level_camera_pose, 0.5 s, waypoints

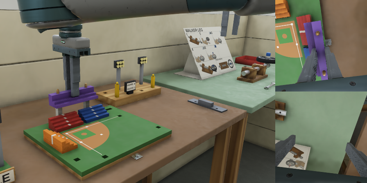R 438 102 1322, 0 100 0, -63 0 -78, 128. L -191 256 809, 0 100 0, -72 1 69, 19. Base. Camera 367, 1 29 96, 100 -4 0
R609525580500600500437500422128 L452564452500600500428501569019 B500500500

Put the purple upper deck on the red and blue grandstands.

R610525580500600500437500422128 L453564452500600500428500569034
